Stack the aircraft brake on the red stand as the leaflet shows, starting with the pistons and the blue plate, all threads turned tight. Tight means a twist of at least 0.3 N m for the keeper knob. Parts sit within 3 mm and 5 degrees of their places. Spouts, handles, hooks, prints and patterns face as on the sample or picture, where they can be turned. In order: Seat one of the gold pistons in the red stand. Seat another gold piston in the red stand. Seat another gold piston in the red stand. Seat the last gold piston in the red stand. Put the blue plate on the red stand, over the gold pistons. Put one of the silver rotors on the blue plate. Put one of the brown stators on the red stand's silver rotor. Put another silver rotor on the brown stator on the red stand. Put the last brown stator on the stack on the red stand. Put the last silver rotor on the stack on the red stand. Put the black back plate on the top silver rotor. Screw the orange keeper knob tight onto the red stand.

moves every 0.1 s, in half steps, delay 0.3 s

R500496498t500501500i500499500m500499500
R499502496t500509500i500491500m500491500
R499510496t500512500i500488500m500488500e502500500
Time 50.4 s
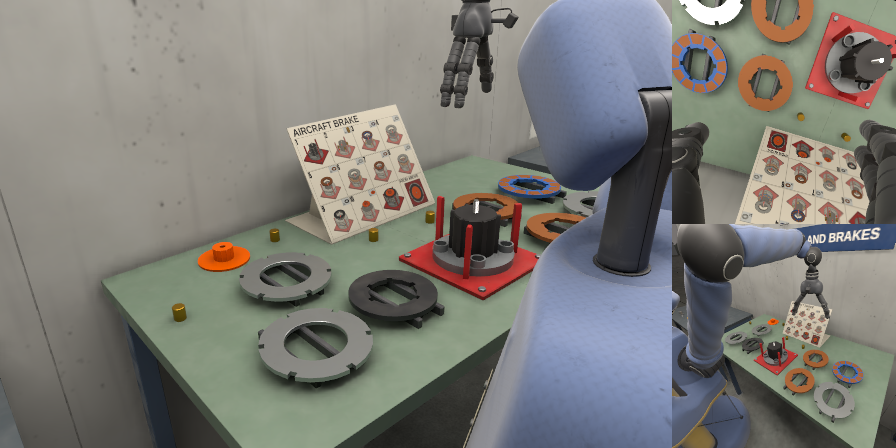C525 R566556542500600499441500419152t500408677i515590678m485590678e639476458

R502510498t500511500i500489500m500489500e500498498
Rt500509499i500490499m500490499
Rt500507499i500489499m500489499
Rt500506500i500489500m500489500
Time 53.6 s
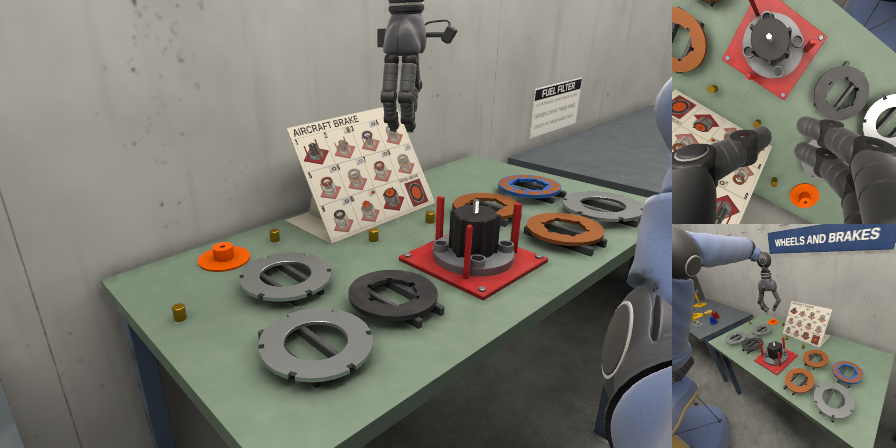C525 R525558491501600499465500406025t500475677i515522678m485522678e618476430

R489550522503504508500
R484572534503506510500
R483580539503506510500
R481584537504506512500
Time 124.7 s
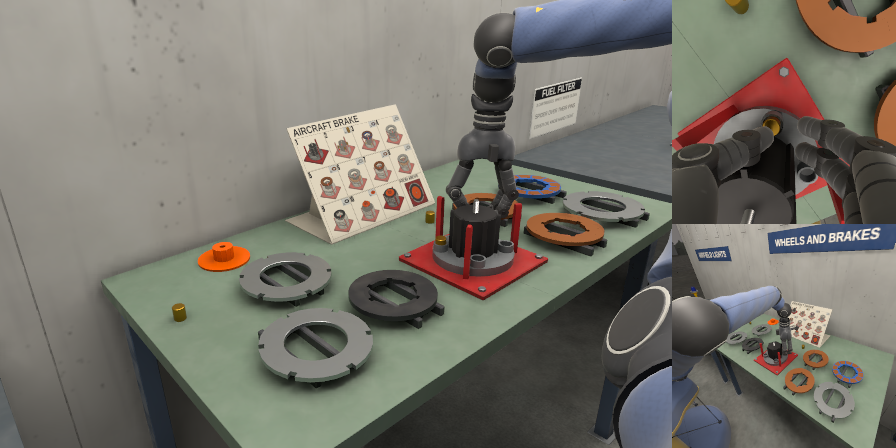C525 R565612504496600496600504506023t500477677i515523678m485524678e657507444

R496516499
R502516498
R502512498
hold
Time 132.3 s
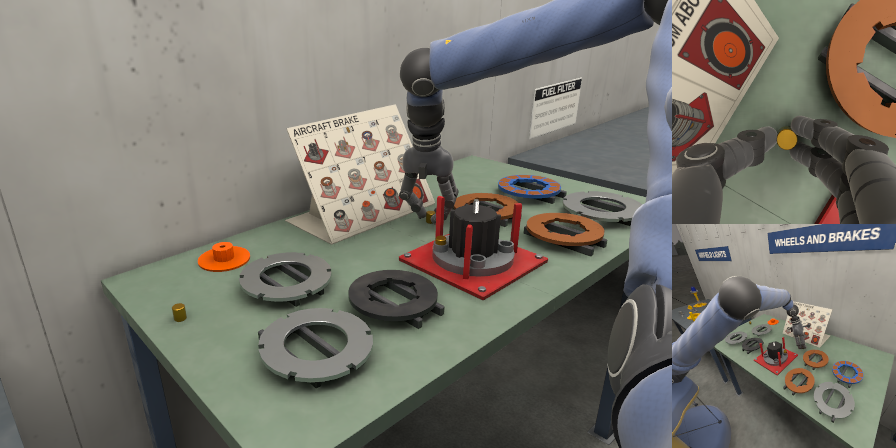C525 R545625539510597522592499462012t500481677i515516679m485517679e625506463

R502492498t500511496i500492497
R502472498
R500448498
R501424494500502500500
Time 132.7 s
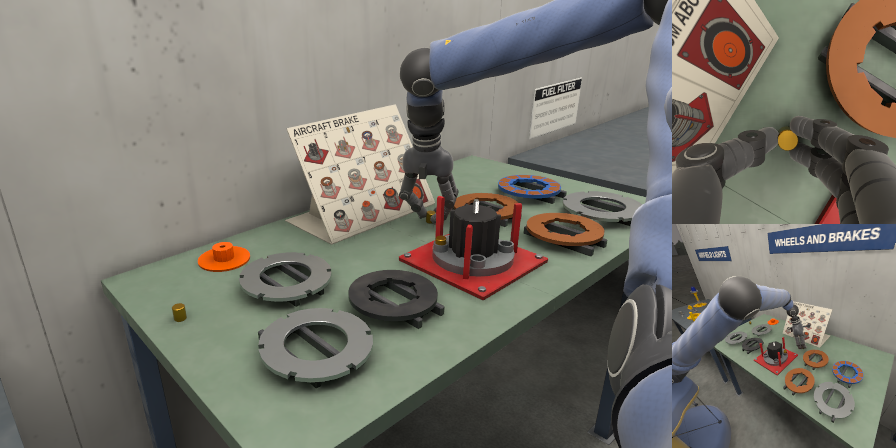C525 R545625539510597522592499462010t500484676i515515677m485517678e625506464

R502408486500504500500
R506402467500506500500
R509410448500506500500
R514428425500506500500
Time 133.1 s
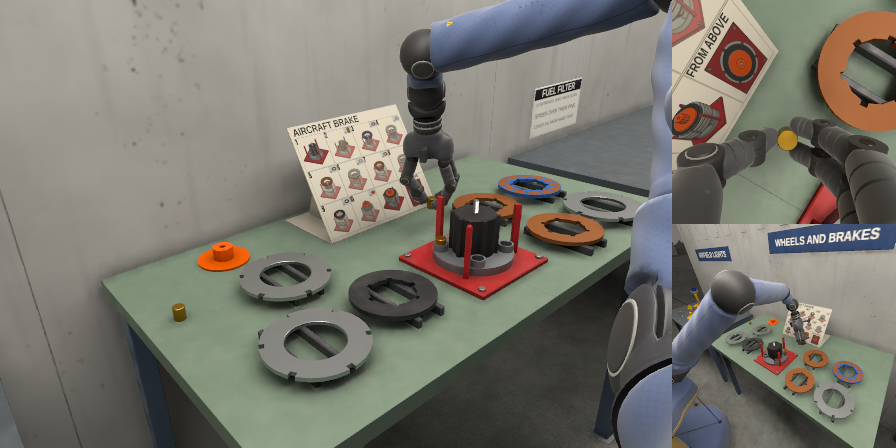C525 R546613538510597522592499461010t500484676i515515677m485517678e625502460

R518448409500508500500
R519462399
R519470397498506498500
R518474395498508498500
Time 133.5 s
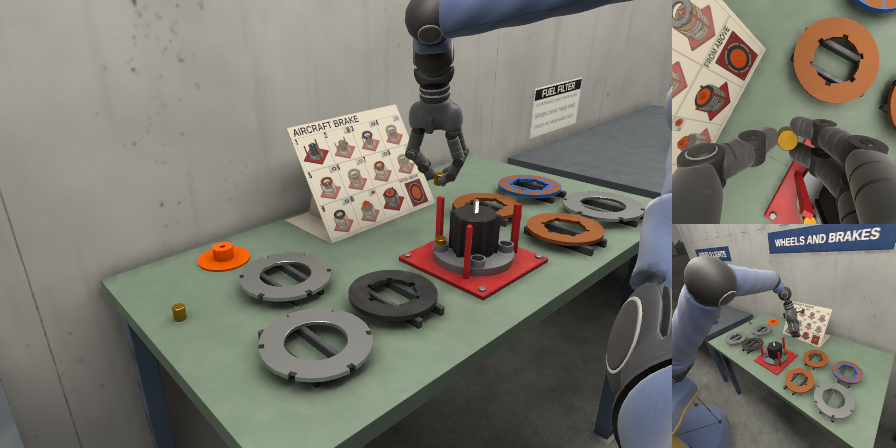C525 R548596526511597522590500457010t500484676i515515677m485517678e628493449

R518476395498508500500
R518474395498506500500
R520478394496506501500
R519490397496506499500
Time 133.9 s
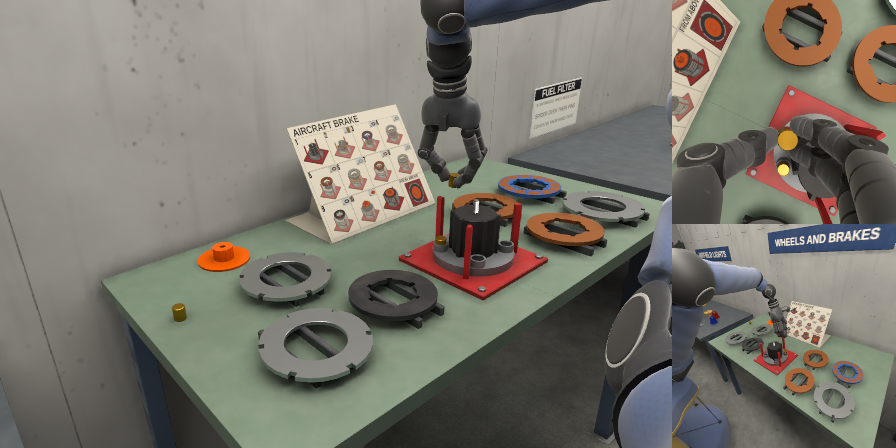C525 R552590504512597522588500452010t500484676i515515677m485517678e637488438

R517510401498506498500
R514546422498506500500
R509578448
R505590473e502538548
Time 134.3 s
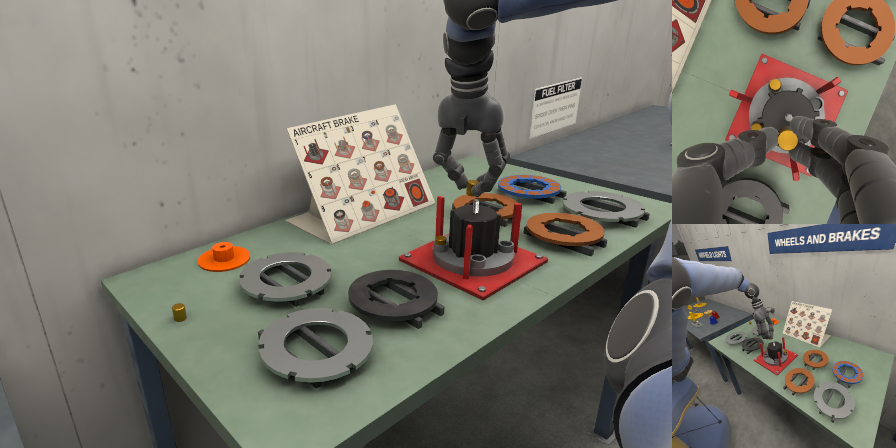C525 R555587484513597522586500449010t500484676i515515677m485517678e646486429

R501586490e495534551
R499566494e494532545
R499548496
R499524496
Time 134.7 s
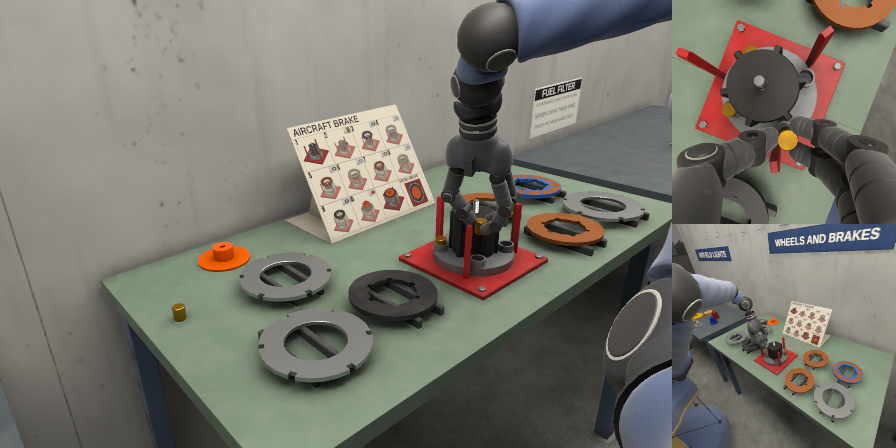C525 R557604472514597521584499447010t500484676i515515677m485517678e649492433

hold
hold
hold
R500502500498500498500
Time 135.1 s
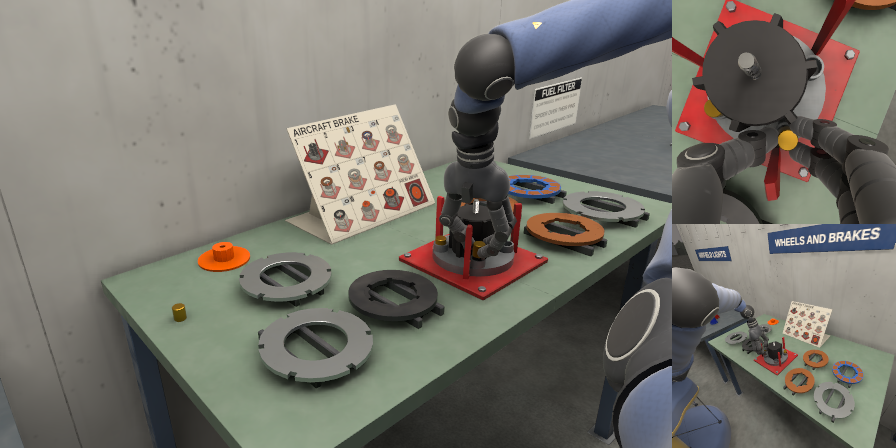C525 R557613472514597521584499447010t500484676i515515677m485517678e648496440

R498510500497500496500
R498512500497500496500
R500510498
hold
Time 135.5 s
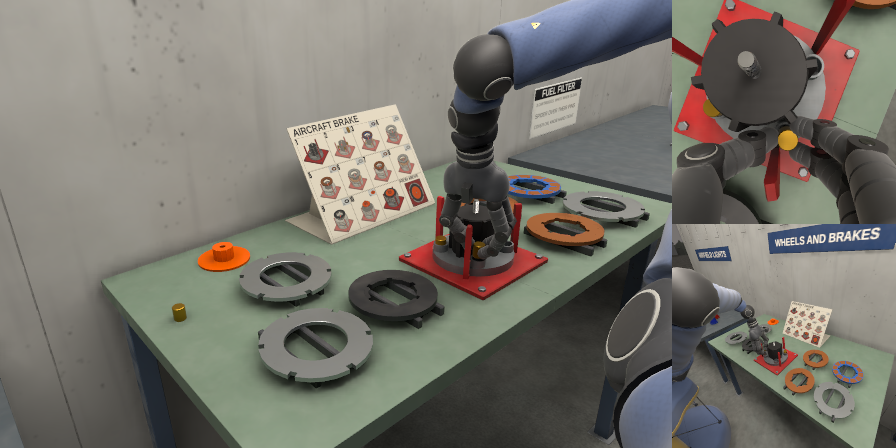C525 R557614472514597520585498447010t500484676i515515677m485517678e648496440

R502502498
hold
hold
Rt500508497i500494498m500493498
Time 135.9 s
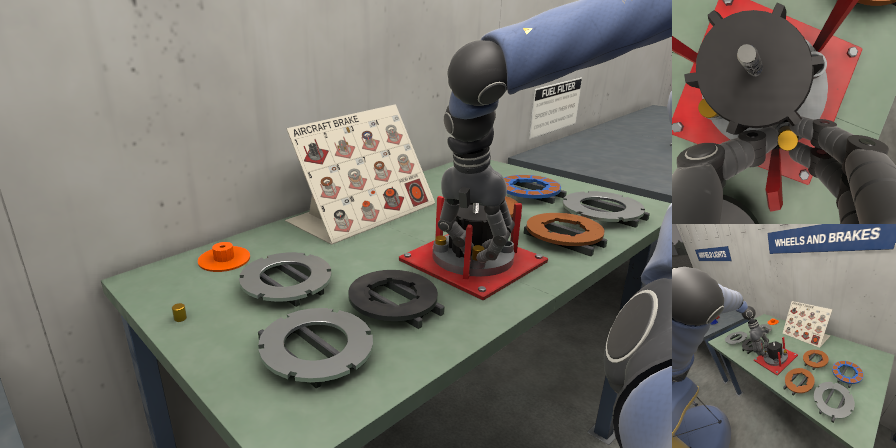C525 R557616472516597519584497447010t500484676i515515677m485516678e646496442

Rt500503499i500498499m500498499
Rt500499500i500501500m500501500
Rt500498500i500502500m500502500
Rt500497500i500503500m500503500
Rt500496500i500504500m500504500
Rt500494500i500506500m500506500
Rm500504500
hold
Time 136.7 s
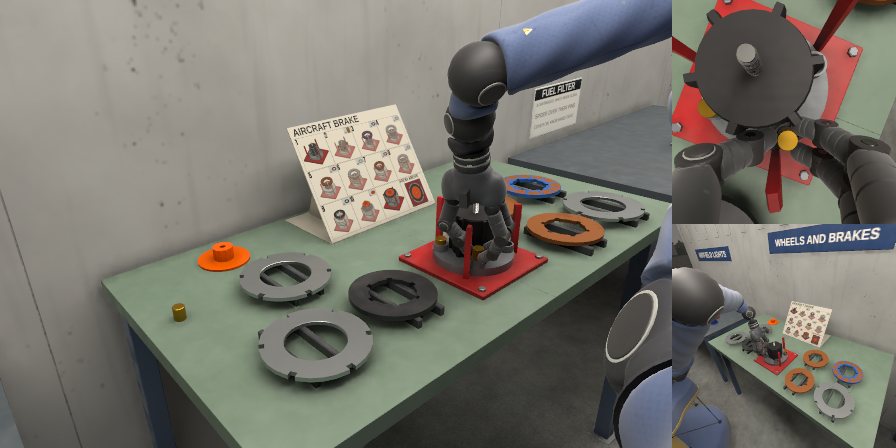C525 R557616472516597519585497447014t500481676i515517678m485518677e646497443

hold
hold
R500496498
R500494498
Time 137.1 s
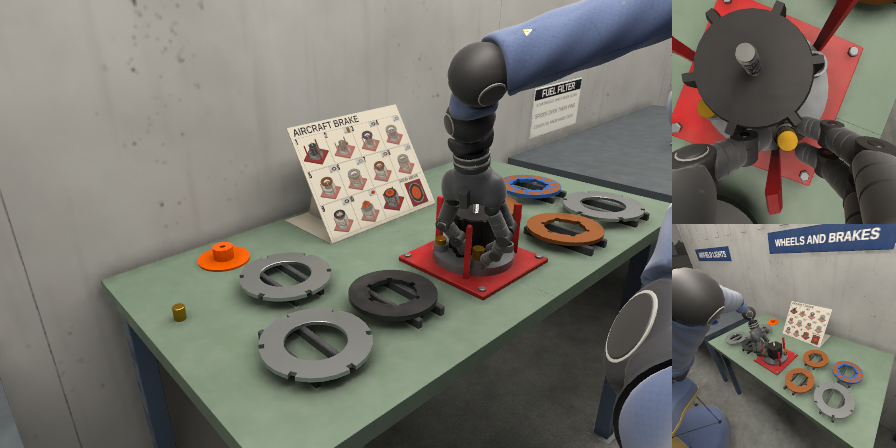C525 R557616472516597519584497447026t500475676i515523678m485523677e646497443

R500482498
R502468498500500502500
R504460497495496507500
R506462499492492513500
R518476496490490515500
R527490488488490516500
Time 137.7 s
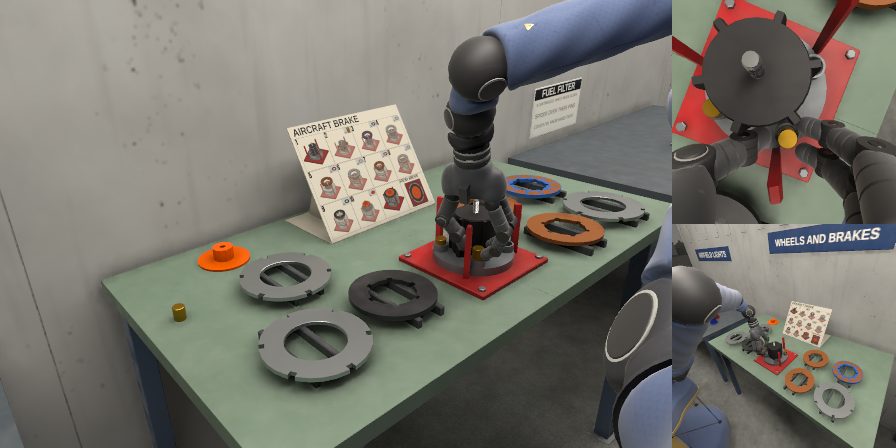C525 R557613472515597519585497447026t500475676i515523678m485523677e647496441

R530498486488492516500
R528500486490492513500
R517504492495494509500
R505510495498498502500
